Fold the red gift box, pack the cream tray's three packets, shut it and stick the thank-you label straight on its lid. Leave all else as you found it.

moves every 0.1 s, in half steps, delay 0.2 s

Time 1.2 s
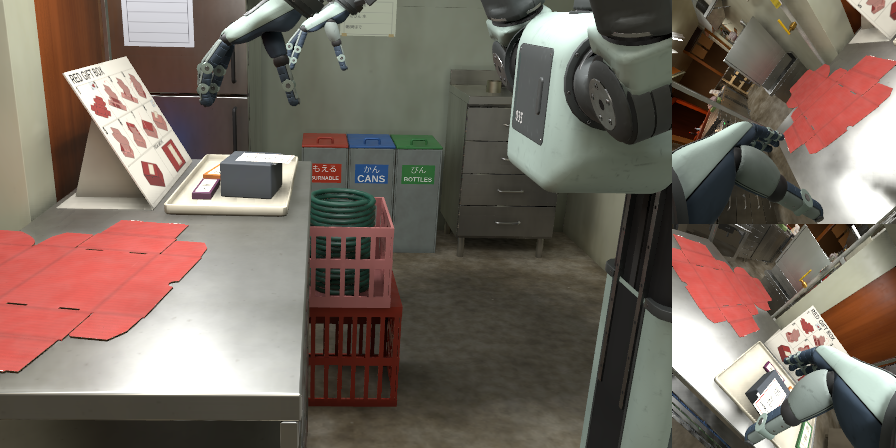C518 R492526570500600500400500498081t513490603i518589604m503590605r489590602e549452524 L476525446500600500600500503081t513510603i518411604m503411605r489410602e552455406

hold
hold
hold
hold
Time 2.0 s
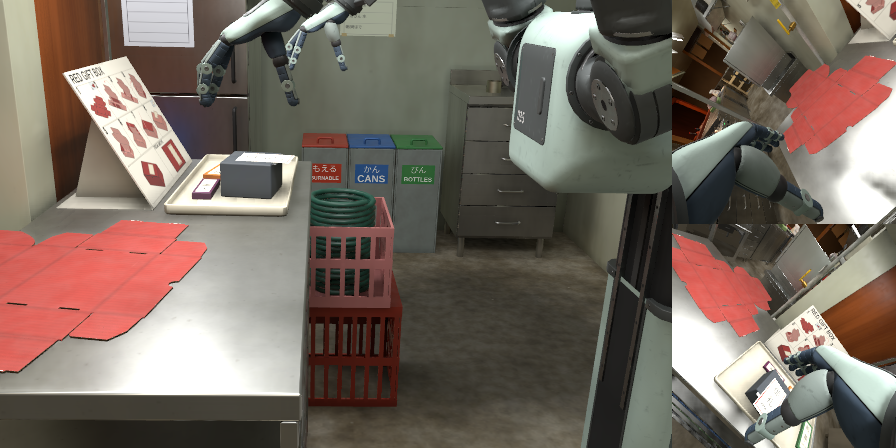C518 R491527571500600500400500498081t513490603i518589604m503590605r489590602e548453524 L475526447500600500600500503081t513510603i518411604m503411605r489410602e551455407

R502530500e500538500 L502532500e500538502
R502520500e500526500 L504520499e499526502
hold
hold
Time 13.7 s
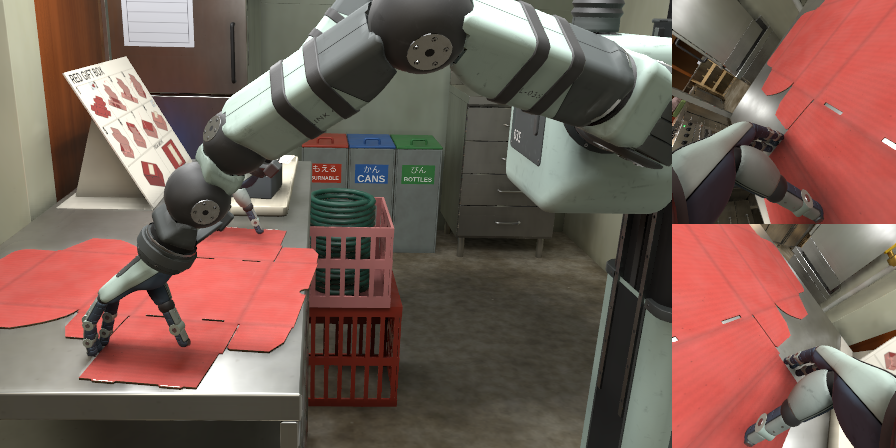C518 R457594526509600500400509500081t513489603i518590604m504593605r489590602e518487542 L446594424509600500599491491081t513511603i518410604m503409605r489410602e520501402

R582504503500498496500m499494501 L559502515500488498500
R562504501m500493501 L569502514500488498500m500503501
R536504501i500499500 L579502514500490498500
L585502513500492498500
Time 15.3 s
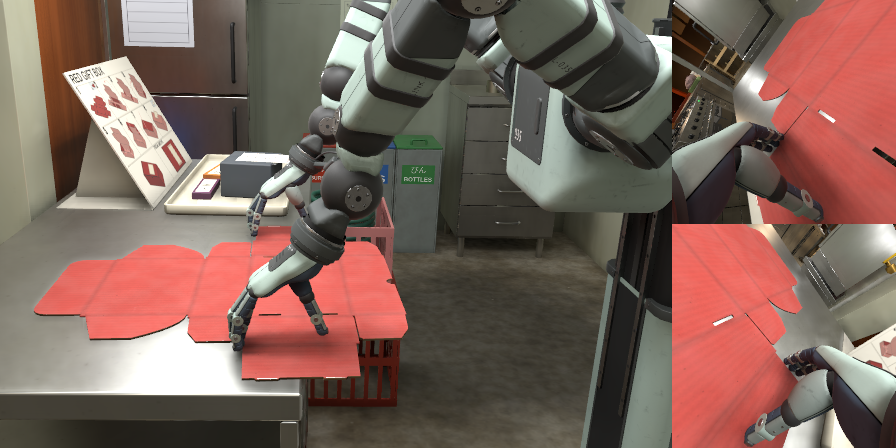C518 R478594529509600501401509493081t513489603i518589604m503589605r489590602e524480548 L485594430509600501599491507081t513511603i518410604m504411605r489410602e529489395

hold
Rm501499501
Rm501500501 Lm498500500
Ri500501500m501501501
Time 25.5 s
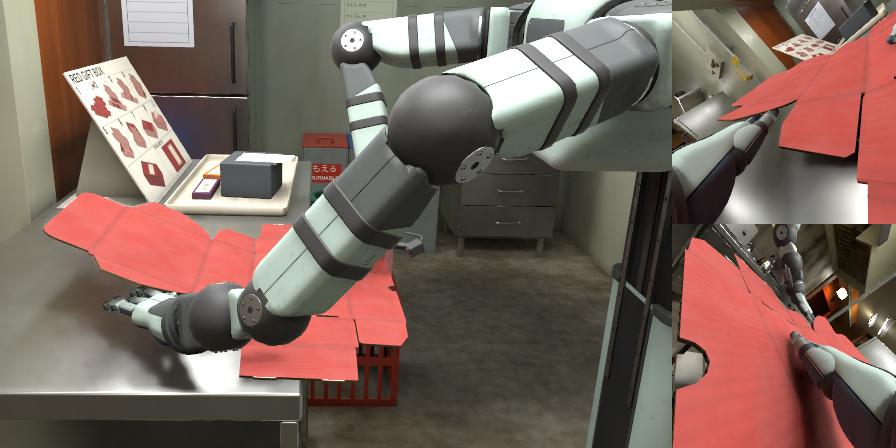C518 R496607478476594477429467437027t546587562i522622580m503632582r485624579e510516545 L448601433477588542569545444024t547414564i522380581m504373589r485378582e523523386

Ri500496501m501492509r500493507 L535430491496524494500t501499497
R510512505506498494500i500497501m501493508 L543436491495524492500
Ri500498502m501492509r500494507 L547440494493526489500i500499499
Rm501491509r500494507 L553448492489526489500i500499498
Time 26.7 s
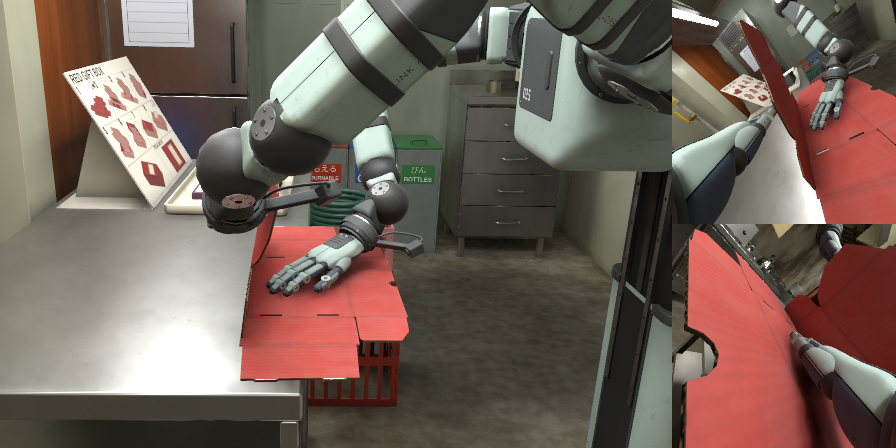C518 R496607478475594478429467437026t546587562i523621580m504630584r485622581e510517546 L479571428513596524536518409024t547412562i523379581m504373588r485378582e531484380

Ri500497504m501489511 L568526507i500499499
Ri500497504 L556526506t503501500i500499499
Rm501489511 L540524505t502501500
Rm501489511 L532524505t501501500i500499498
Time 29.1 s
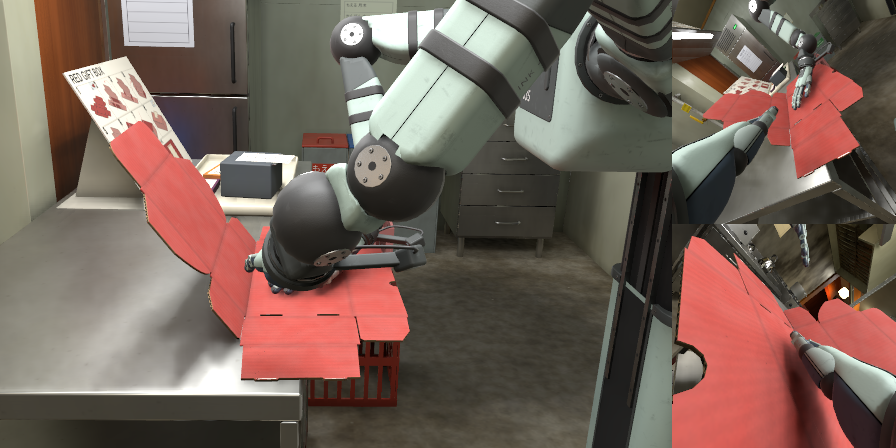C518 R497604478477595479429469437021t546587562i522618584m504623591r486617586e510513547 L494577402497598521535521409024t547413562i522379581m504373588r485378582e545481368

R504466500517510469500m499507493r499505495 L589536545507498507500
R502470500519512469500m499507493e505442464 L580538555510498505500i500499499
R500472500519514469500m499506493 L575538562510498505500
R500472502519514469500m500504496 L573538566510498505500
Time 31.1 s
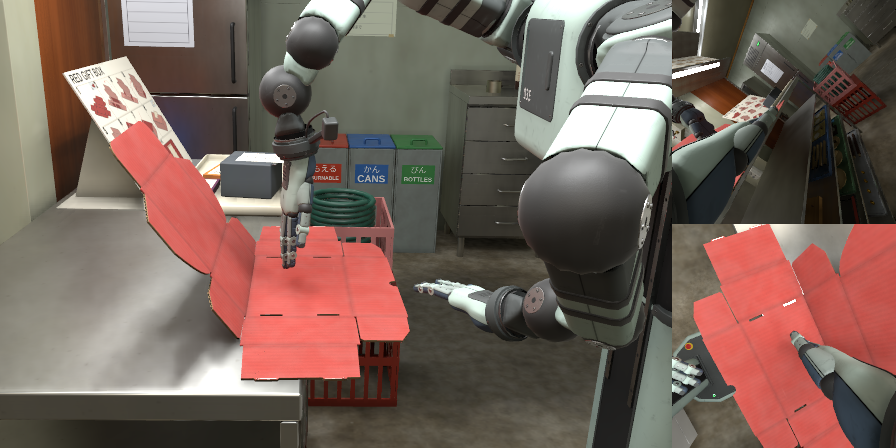C518 R502575475575562521440578482025t546587562i522621582m504629586r485622582e514484514 L545606453478590538544544422024t547413562i523379581m504373588r485378582e546534366

hold
hold
hold
hold
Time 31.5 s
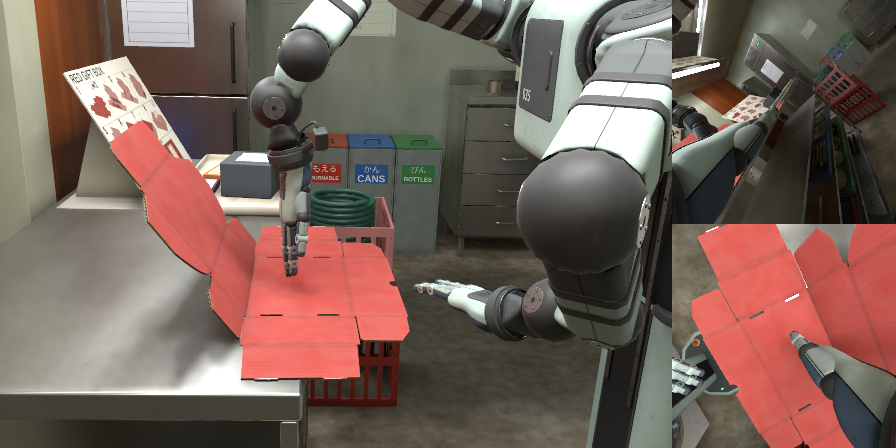C518 R502577475577560521442580484025t546587562i522621582m504629586r485622582e514485514 L545606453478590538544544422024t547413562i523379581m504373588r485378582e546534366

R504498504 L504498502
hold
hold
hold
R502512502 L502528506502496500500
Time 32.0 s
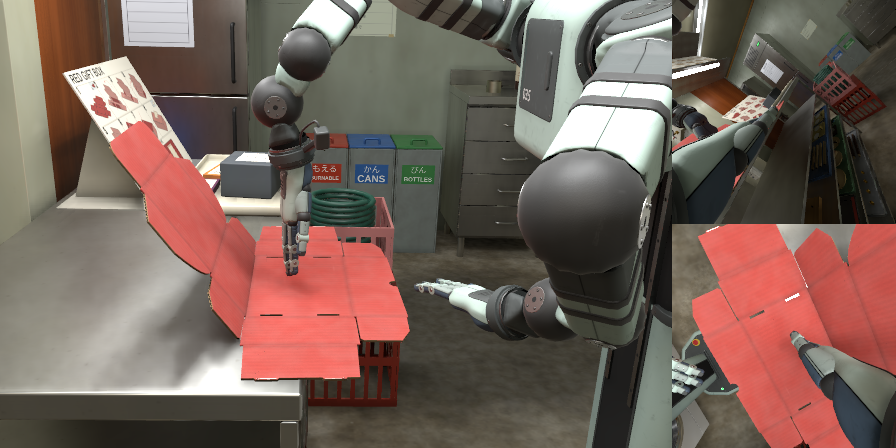C518 R502576476577560521442580484025t546587562i522621582m504629586r485622582e514485514 L545606453478590538544544422024t547413562i523379581m504373588r485378582e546534366

R502526504 L499550512502494502500
R502530504 L481538511502496502500
R502528504 L459516507
R504522504 L449502506
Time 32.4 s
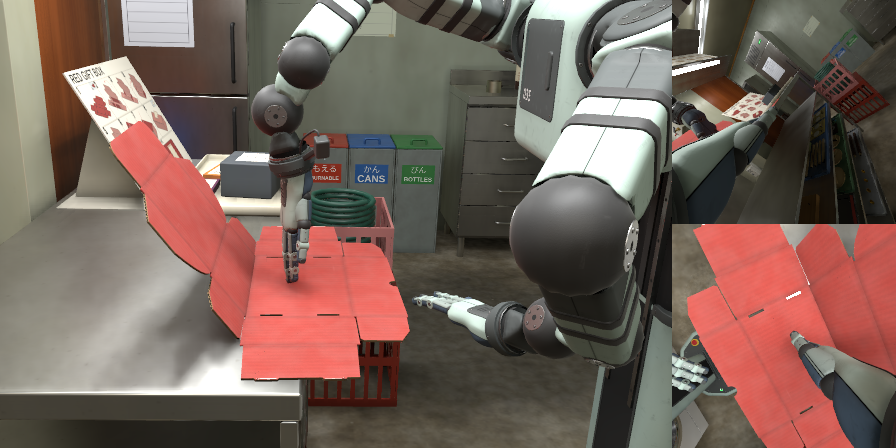C518 R502580476577560521442580484025t546587562i522621582m504629586r485622582e514487514 L544613454477589539546545423024t547413562i523379581m504373588r485378582e546539369

L447492506
Rm500504496 L461474505498498498500
R508518505 L479456506
R511516507m500505495 L487446509496500498500
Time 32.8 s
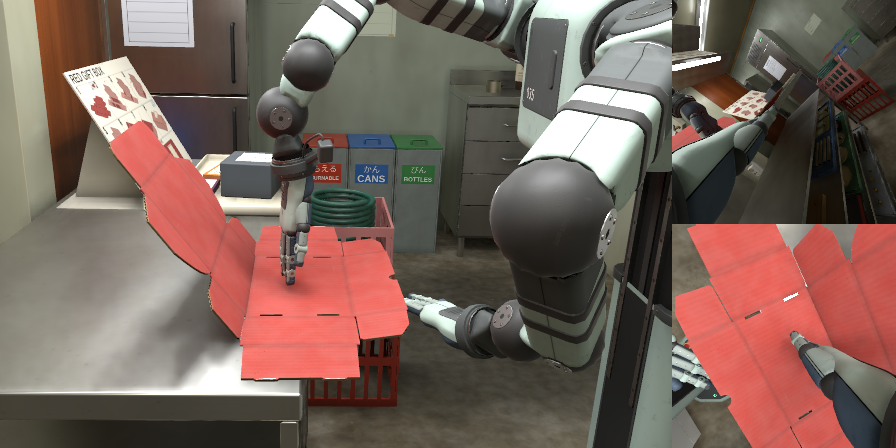C518 R501581476574564520438577483023t546587562i522621582m503625590r485622582e513487514 L534612455477589538546545423024t547413562i523379581m504373588r486380583e541535371

R513516507503500488500m501507491 L485444511r499498497
R511518507 L477446510494500498500r499497497
Rm501506492 L469452510492500495500
R508516505m501506492 L459456509492500495500
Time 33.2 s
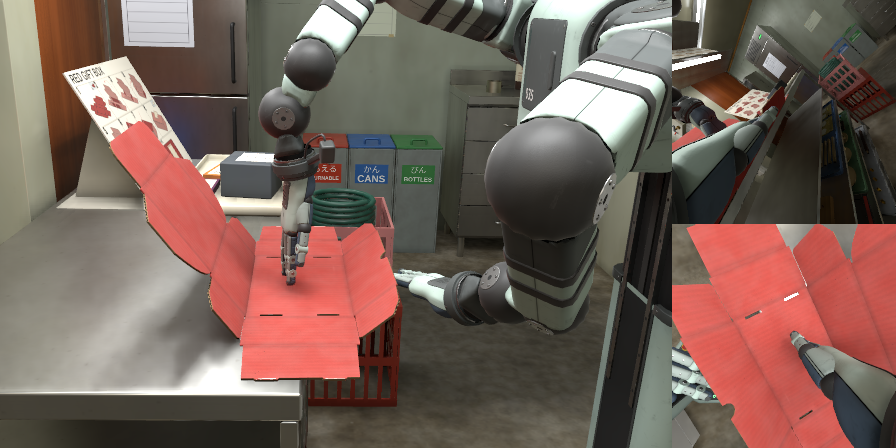C518 R502581476574564520438576484023t546587562i522621582m503626589r485622582e513487515 L532602456478591536547542422024t547413562i523379581m504373588r486382585e539529369

Rm501506491 L453462508491500493500e479434506
Rm501506491 L447470506487500491500r496494493
Rm501506491 L446480504485500491500r495494493
Rm501506490 L448492500487498493500r494494493
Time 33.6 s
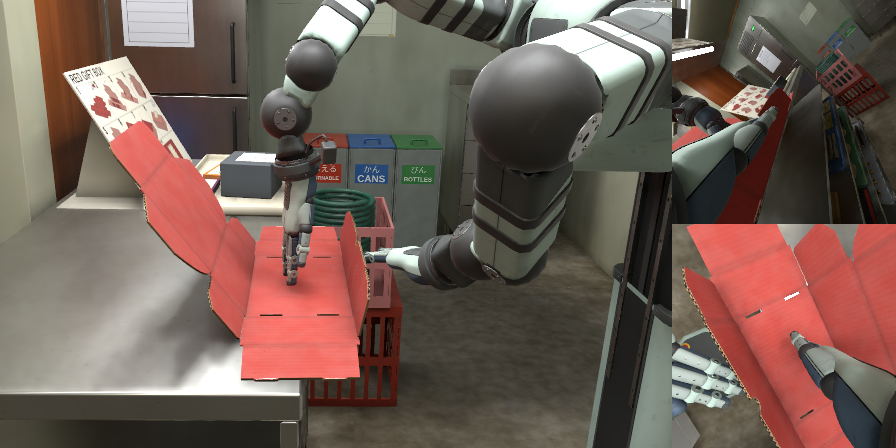C518 R502581476574565520438576484024t546587562i522621582m503627588r485622582e513487515 L524594457483594529548534419024t547413562i523379581m504373588r489383587e535516370

Rm501506490 L454502496489498493500r494494493
Rm501506490 L460508497491498493500r493495493
Rm501506489 L466510497492498495500r493498496
L480508498r493499498
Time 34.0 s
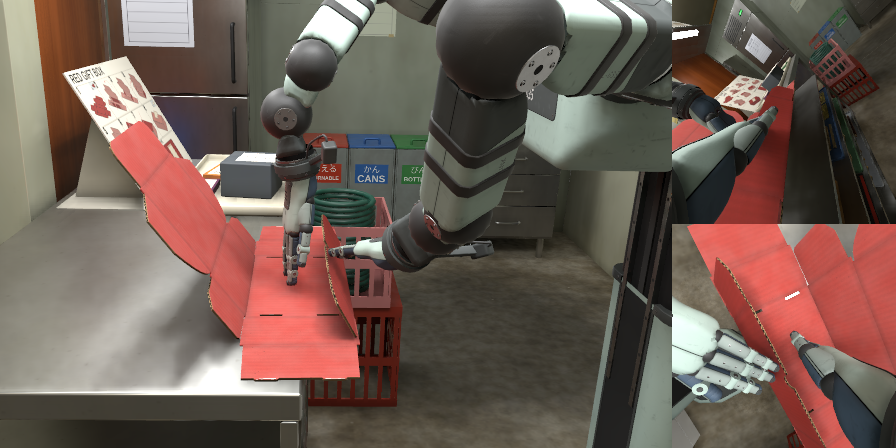C518 R502581476574564520438576484024t546587562i522621582m504627588r485622582e513487515 L514593457488597521549524416024t547413562i523379581m504373588r488376579e529504376

Rm501506488 L496504500
Rm501508488 L524496502506498502500r494500499
R504512504m501507492 L552492504513498507500
L566504501517500509500r497502501
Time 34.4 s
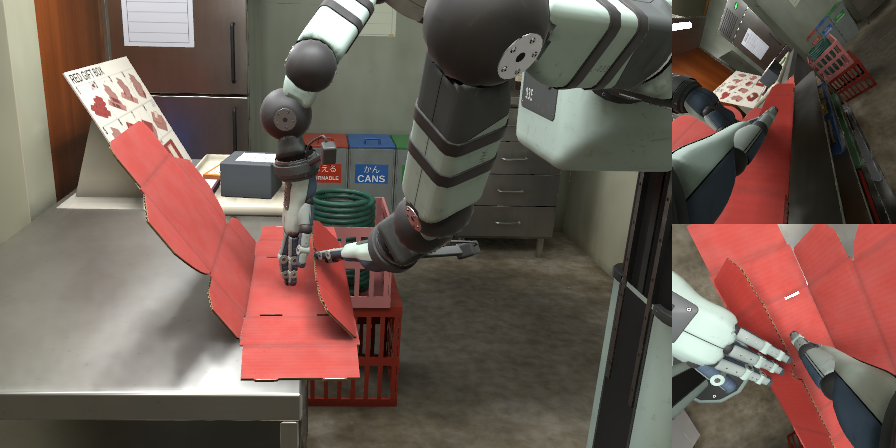C518 R502582476574564520438577484023t546587562i522621582m504626584r485622582e513487515 L512594456488597519550522416024t547413562i523379581m504373588r484374577e527502378

L566518497517500509500
R502510504m500508493 L565526489513500507500r499503504
L566526477506504502500r500506507
Rm500508493 L563514459494510496500r501507510
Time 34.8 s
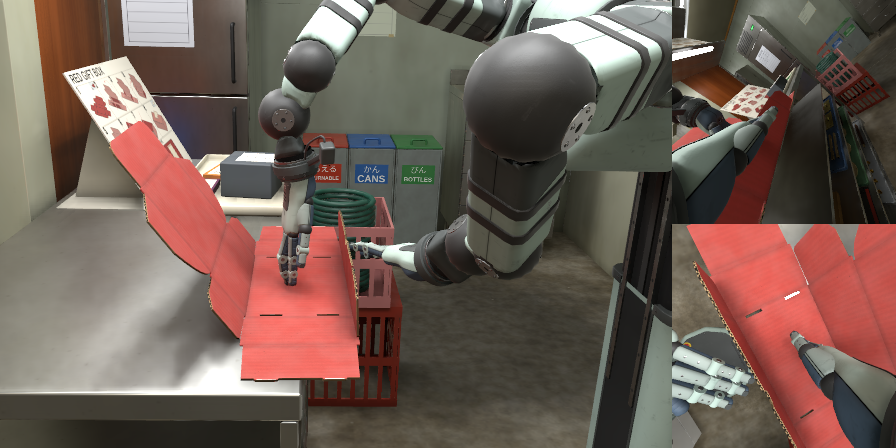C518 R502581476574564520438577484024t546587562i522621582m504626584r485622582e513487515 L525595457481593531548536420024t547413562i523379581m504373588r481372572e534514370

L555502442485516491500r501508510
L524502428487524493500r503502504
Rm500509489 L493512417492530495500r503500502
Rm500509490 L475520412494532496500
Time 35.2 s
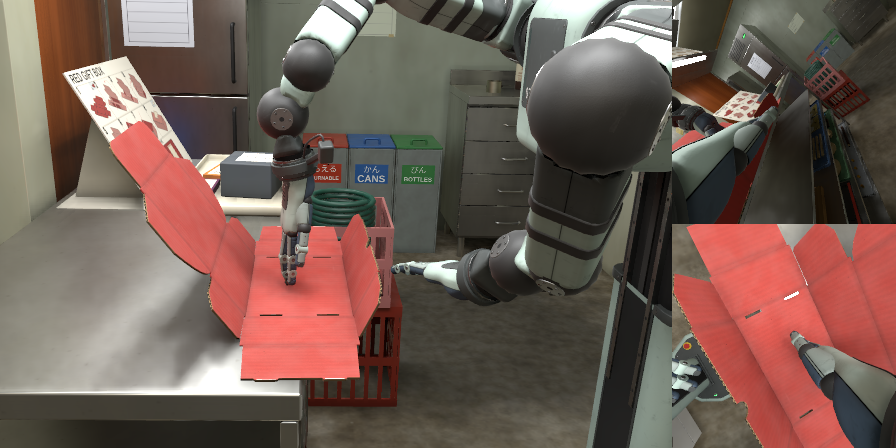C518 R502581476574564520438577484024t546587562i522621582m504627586r485622582e513487514 L538597444487595528538531413024t547413562i523379581m504373588r482379582e546510361

L469520409494532498500
Rm500508491 L469520409494532498500r501500499
L470518417494530498500r500499498
L482512450496518498500r500499499
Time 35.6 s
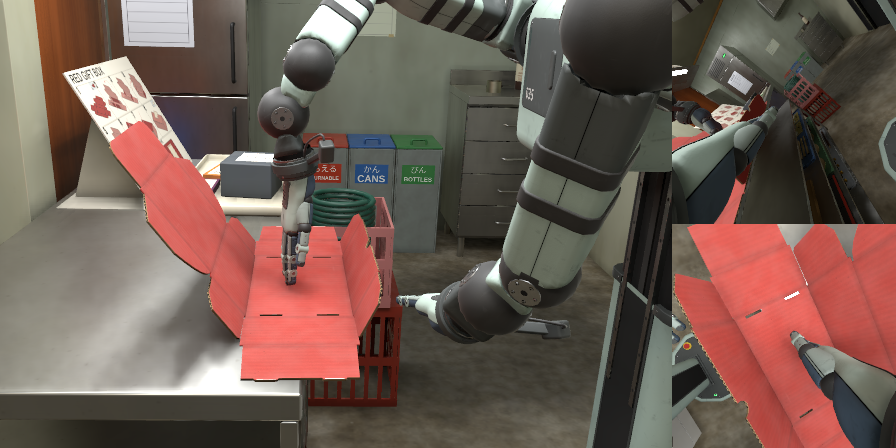C518 R502581476574564520438577484024t546587562i522621582m504627587r485622582e513487515 L532601425495596527517528405024t547413562i523379581m504373588r485378582e547499362

Rm500508489 L493504483r501500500
R504514504 L498500500r500501501
hold
Rm500510488
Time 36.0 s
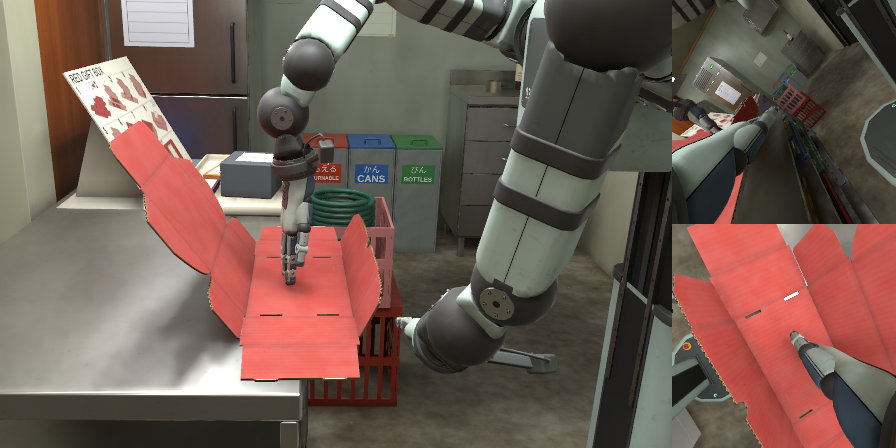C518 R502581476574564520438577484024t546587562i522621582m504627587r485622582e513487515 L530602418498597526509526404024t547413562i523379581m504373588r485378582e545498363

hold
L498502502
L496502504
Rm500510487
hold
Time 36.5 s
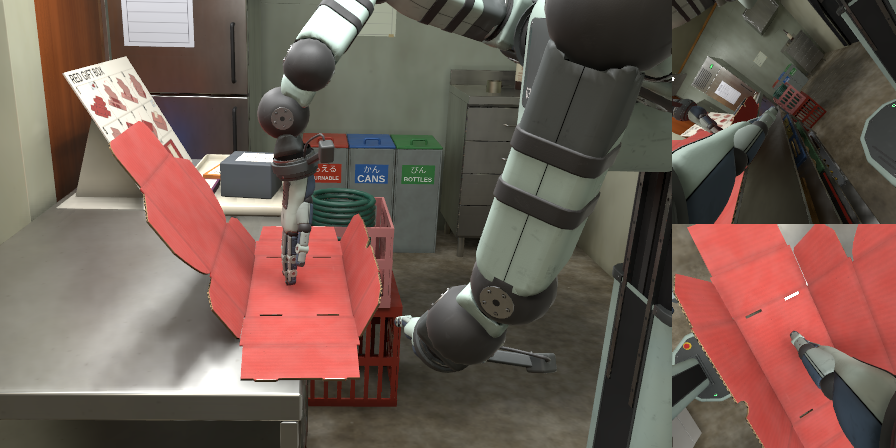C518 R502581476574564520438577484024t546587562i522621582m504627587r485622582e513487514 L530603418498597526509526404024t547413562i523379581m504373588r485378582e545498363

Rm500510486
hold
L482492503
R498516504 L449478506500502500500e491490507
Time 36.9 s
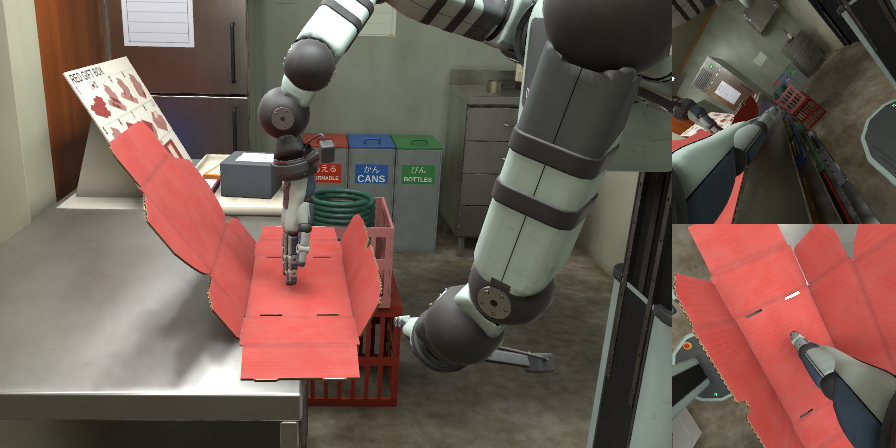C518 R502581476575564520439577484024t546587562i522621582m504628587r485622582e513487514 L530603418497597526509526404024t547413562i523379581m504373588r485378582e545498363

Rm500510485 L431476511
Rm500510485 L431484511
L435490511
Rm500510485 L439492513
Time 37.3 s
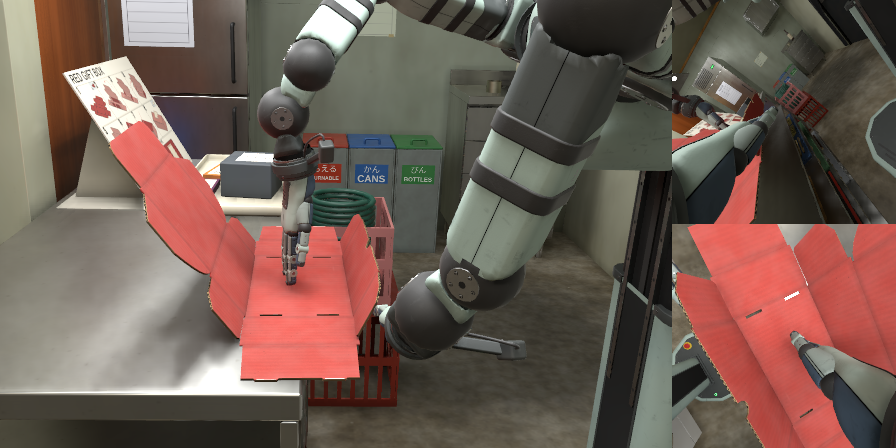C518 R502581476574564520439577484024t546587562i522621582m504627588r485622582e513487514 L520599419498597526508526404024t547413562i523379581m504373588r485378582e541496366

R502514502 L444494520
L450494528
Rm501504492 L455496537500506500500
L461498541500516500500r498499499
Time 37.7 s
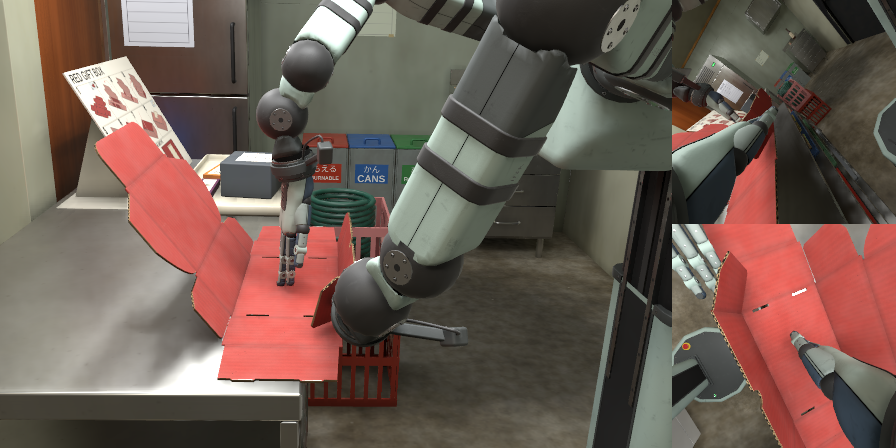C518 R501581476574564520438577484028t546587562i522621582m502634578r485622582e513487514 L508597422498597526508526404024t547413562i523379581m504373588r487379583e537497369

R504510504m503501497 L468500546498524500500
Rm504500500 L476500548498528500500m498497496
Rm505498503 L486502547500530500500i500501500m498497495
L492506546500532500500m499499499
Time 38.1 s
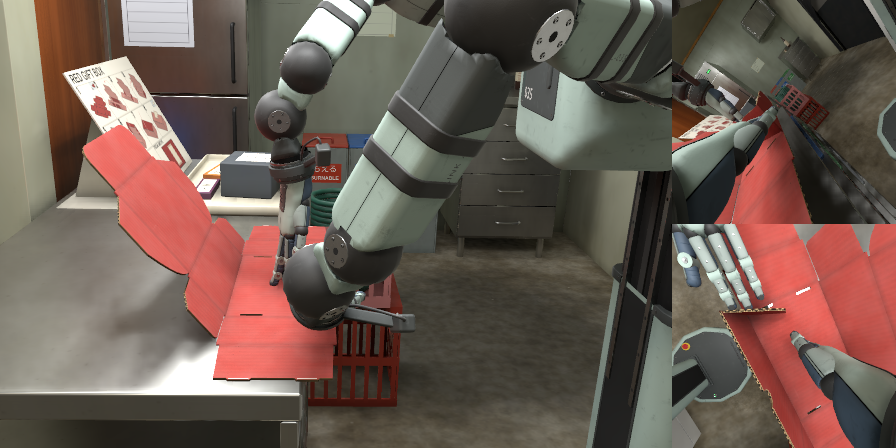C518 R501582476574564520438577485029t546587562i522621582m500637573r485622582e513488514 L499597429500597526498526404024t547413562i523379581m504374589r485378582e529499376

Rm506496506 L497510542498532500500m500500499
Rm506496506 L501514536498534500500i500499498
Rm506495507 L506512527500528500500m501499498
Rm507494508 L505506514
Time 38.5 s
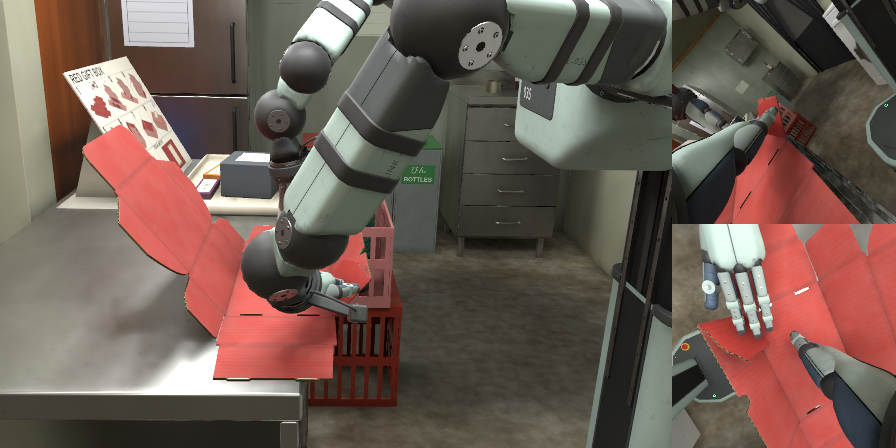C518 R500582476574564520438577484029t546587562i522621582m501637574r485622582e513487514 L497598439507596525476526407023t547413562i522381584m503373588r485378582e521501387

Rm506492509 L502498496498496502500i501498496m500498498
Rm506491510 L502490480498484502500i501498496
Rm506490511 L500484470500478502500i501498496
Rm506488514 L501484466500474500500i501498495
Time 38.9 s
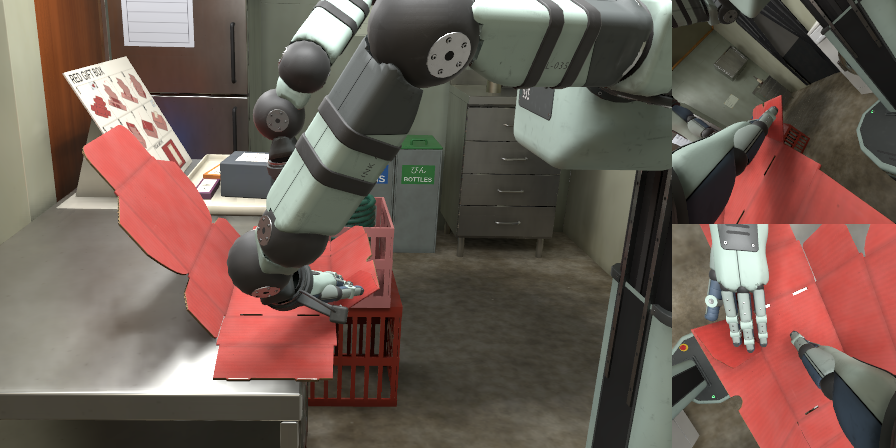C518 R500582476574564520437576485028t546587562i522621582m502636576r485622582e513487514 L497599442510596525466526410023t547413562i522381584m504372586r485378582e519503391

Rm506486516 L504486452496472500500
Rm507485517 L510488427494468500500i501497495e547480442
Rm507484517 L513490409492464501500i500499500e557482434
L516492403492464501500i500502503
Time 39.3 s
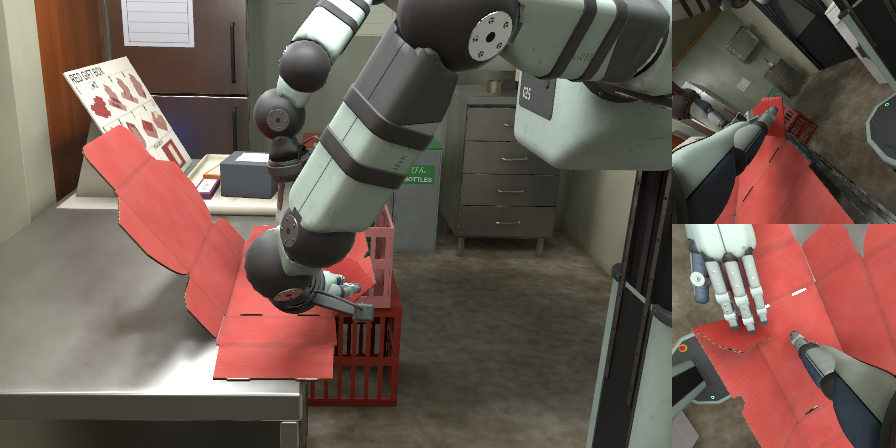C518 R500582476574565520437576485028t546587562i522621582m503635576r485622582e513487514 L498596434505597525483525405025t547413562i522380581m503371585r485378582e525498382

Rm506483518 L505494410492464499500i500502503
Rm505486515 L484500424494462500500
Rm504488513 L452508448496466500500
Rm503488513 L420514477500470500500
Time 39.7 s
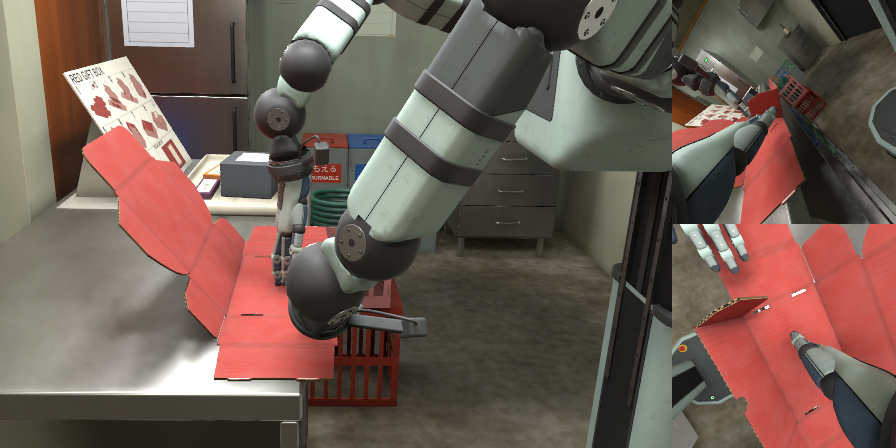C518 R500582475573565520437576485025t546587562i522621582m506630583r485622582e513487514 L500595413498598520510520403025t547413562i523380581m503371585r485378582e538494369

L400518498502474500500
Rm502487512 L395520508504478502500
L414516525504486502500
Rm501488511 L444510552502502502500
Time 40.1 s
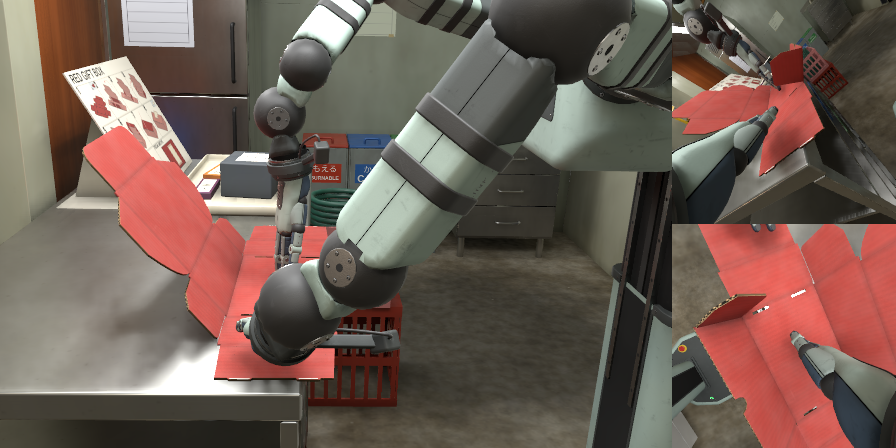C518 R499581476573565520437576484025t546587562i522621582m506629586r485622582e513487514 L484598406494598519533519407025t547413562i523379581m503371585r485378582e536501369

L483498557498516502500
Rm501489510 L525486540494522500500
Rm502492507 L550480524494524500500
Rm501492507 L559480519496522500500r502500500
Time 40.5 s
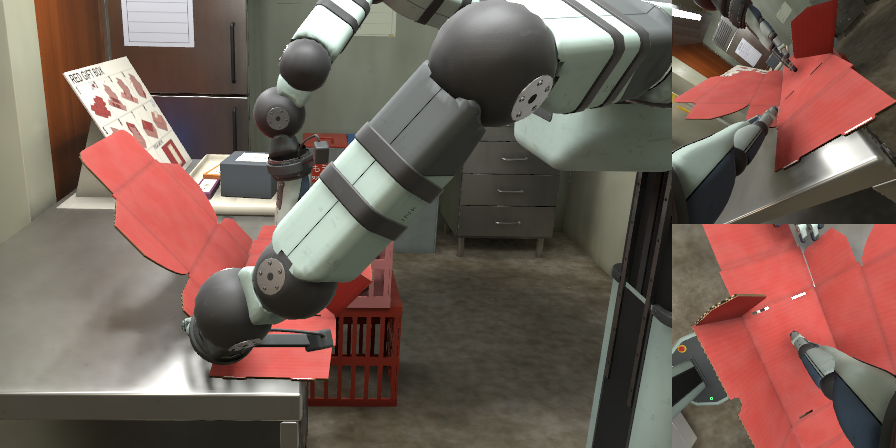C518 R499581475573565520437576484023t546587562i522621582m505625589r485622582e513487514 L471600414493598520533521408025t547413562i523379581m503371586r485378582e529508376

Rm501493506 L555482520496518500500r501500500e508468495
Rm501494506 L548484530498512498500
Rm501494505 L537484541
Rm501495505 L522486548
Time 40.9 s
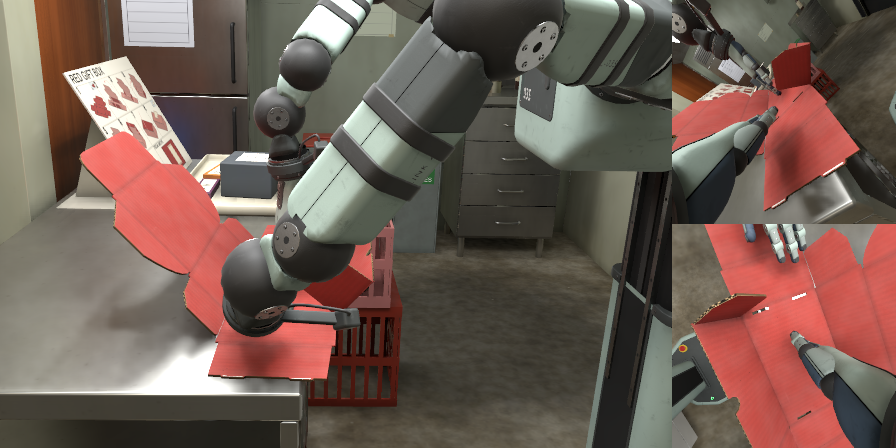C518 R500581475573565520437576484023t546587562i522621582m504624590r485622582e513487514 L482596418496598517518518403025t547413562i523379581m503371586r485379582e530499376

L508488553
Rm501496504 L498492554
L492494552
L490496549
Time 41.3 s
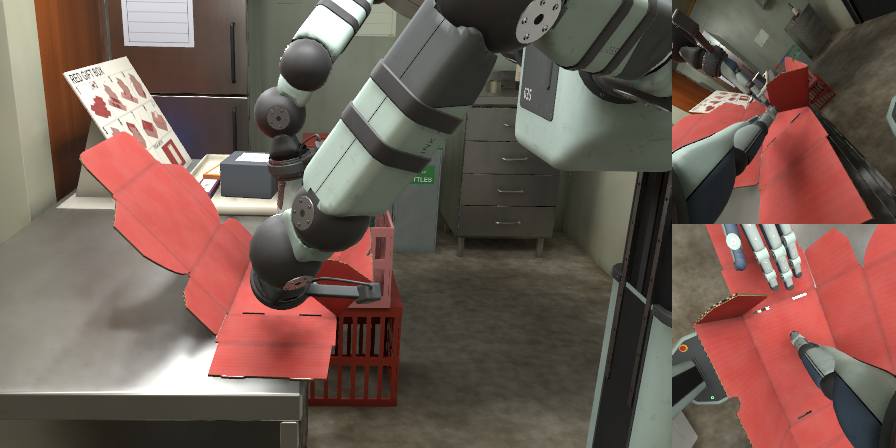C518 R500581475573565520437576484023t546587562i522621582m504625590r485622582e513487514 L487593429497598517516517403025t547413562i523379581m503371586r485379582e528495379

Rm501496503 L491500539
Rm501497503
Rm501498502 L505502484
Rm501500500 L519506443504498502500
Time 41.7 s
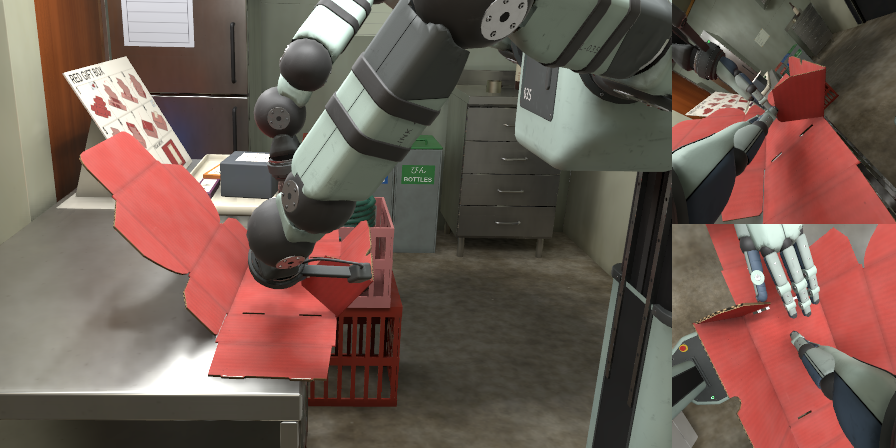C518 R500581475573565520437576484023t546587562i522621582m504625590r485622582e513487514 L485592438498598517516517403025t547413562i523379581m503371586r485379582e525495382

Rm500501499 L528508420506498502500
Rm500501498 L533510412506498500500
Rm501500499 L531510414504498500500
Rm501501499 L531512414504498500500
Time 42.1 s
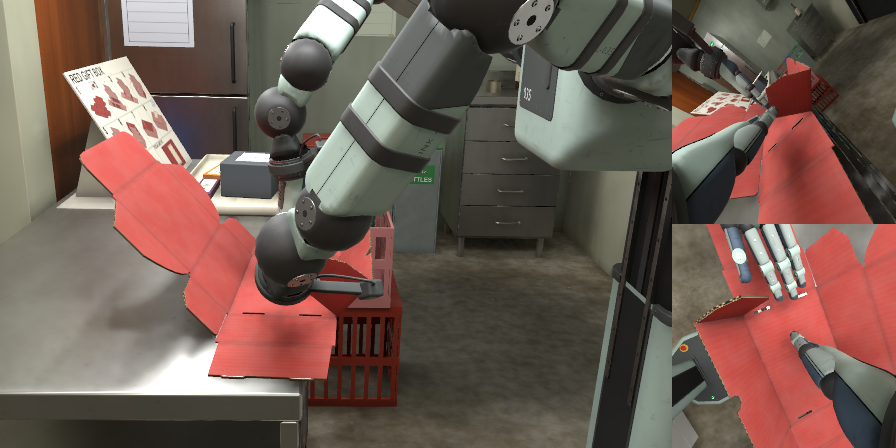C518 R500581475574565520437576484023t546587562i522621582m503626589r485622582e513487514 L490594426496598520517520404025t547413562i523379581m503371586r485379582e532496374

Rm501501499 L535512417508498501500
L543512419510496501500
Rm501501499 L550514424512496503500e558530454
Rm501502498 L556514428514496503500
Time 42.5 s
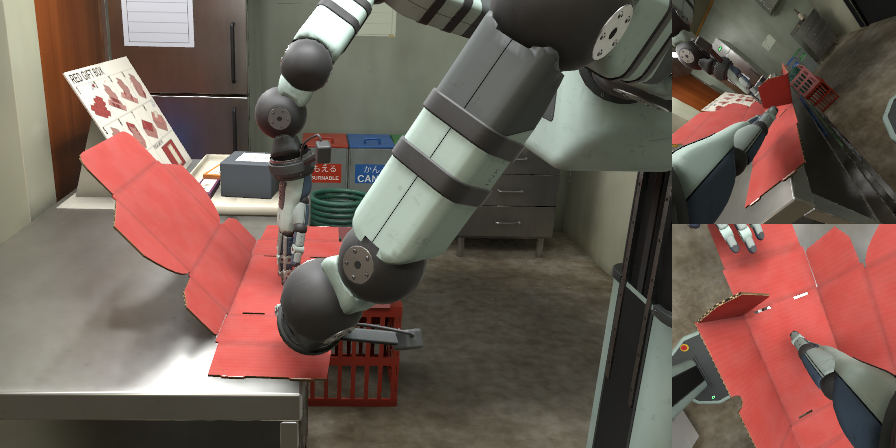C518 R500581476574565520437576484024t546587562i522621582m504627588r485622582e513487514 L496596409495597524518525405025t547413562i523379581m503371586r485379582e539498367

L562514431516496503500
Rm501502498 L562514431516498503500
Rm501503498 L548512448512498503500
L522506476506498500500
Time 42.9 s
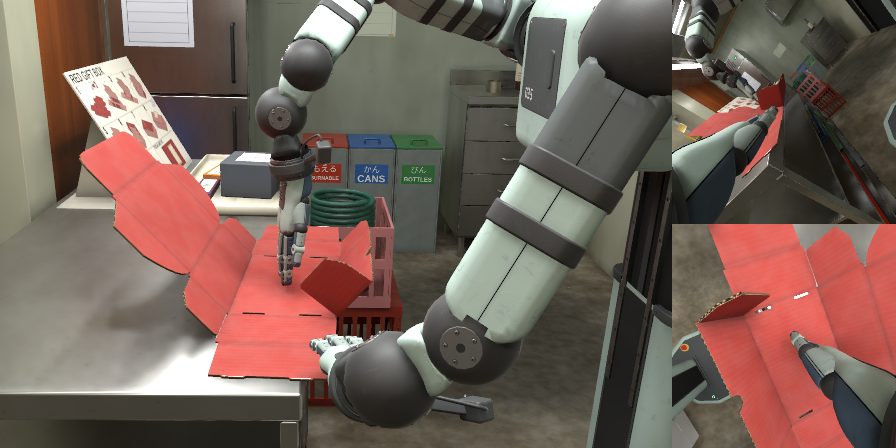C518 R500581475574565520437576484024t546587562i522621582m503627587r485622582e513487514 L508599393492594534520535409025t547413562i523379581m503371586r485379582e552505358

Rm502503497
hold
hold
hold
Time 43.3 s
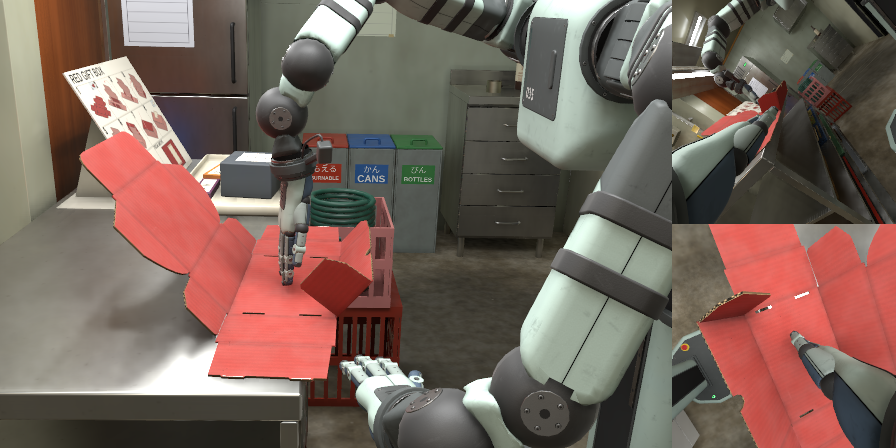C518 R501581475574564520438576484024t546587562i522621582m503628587r485622582e513487514 L515600386490591540521541411025t547413562i523379581m503371586r485379582e558509355

L457490517492504497500
Rm501503496 L413480531484508497500
Rm501503496 L392478540482510497500
Rm502503496 L394482540482508497500
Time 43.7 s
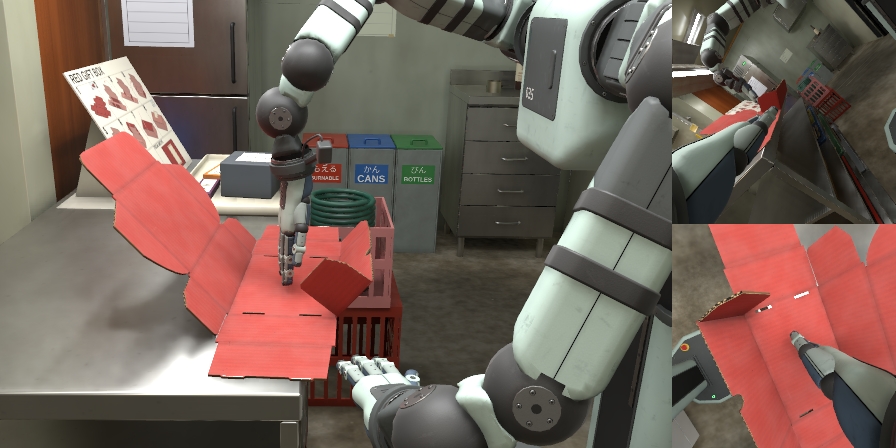C518 R501581476574564520437576484024t546587562i522621582m503628587r485622582e513487514 L511600387492592538520539410025t547413562i523379581m503371586r485379582e555508356

L398490542484500497500
Rm501504494 L400498544490494499500
L404508546494486500500
Rm501504494 L406516549498482500500
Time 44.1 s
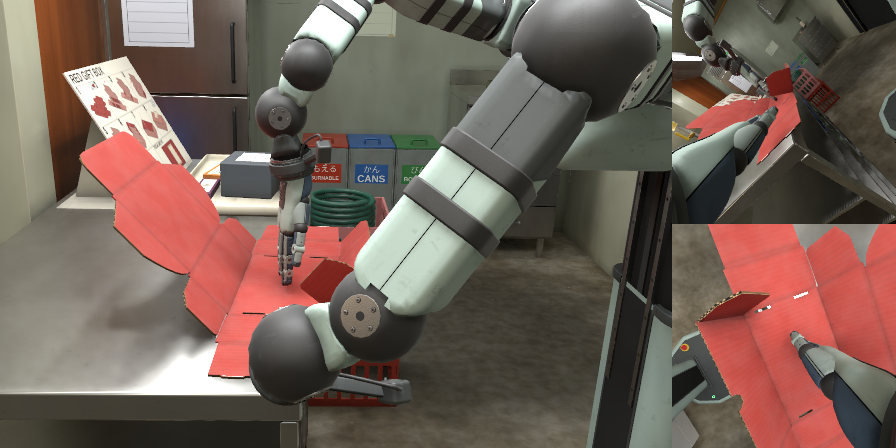C518 R500581476574565520438576484024t546587562i522621582m504627588r485622582e513487514 L488596395496597526517526405025t547413562i523379581m503371586r485379582e539506366

Rm501503496 L409518555500482500500
Rm501504495 L417518560498484500500
L446510568498498502500
Rm501505495 L480502569498512502500
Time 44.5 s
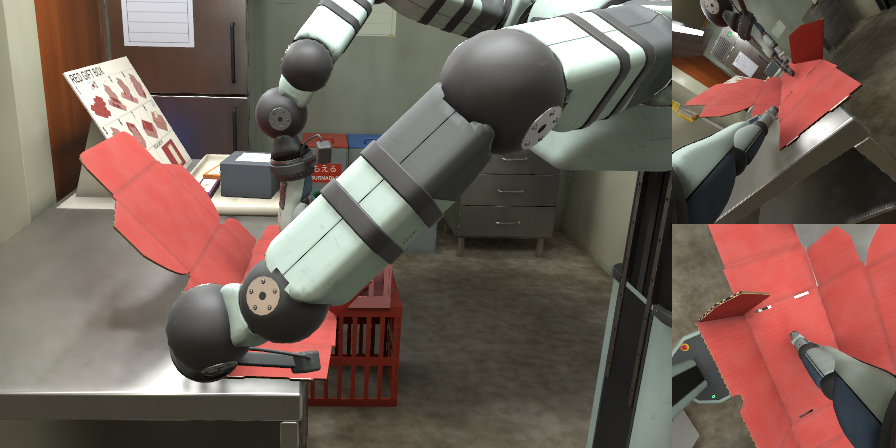C518 R500581476574564520438576484024t546587562i522621582m504627586r485622582e513487514 L468599405494597523528524407025t547413562i523379581m503371586r485379582e529515376

Rm501505496 L518490546494520500500
Rm500506495 L549480518492522499500
Rm500505496 L560476505492522499500
L560480507494520500500e511450483
